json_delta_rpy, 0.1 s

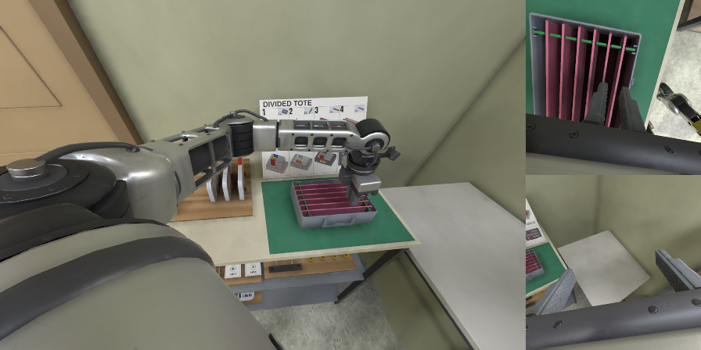R 377 -330 559, 87 4 -50, 27 -88 39, 110. L 524 79 101, 12 -12 -99, -72 -69 0, 18. Base. Head 42 43. Camera 102 55 502, 55 49 -68, 67 -75 0

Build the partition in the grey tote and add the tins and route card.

{"left": {"position": {"x": -7.0, "y": 17.1, "z": 4.0}, "rotation": {"roll": 0.0, "pitch": -0.1, "yaw": -3.8}, "grip": 0.24}}
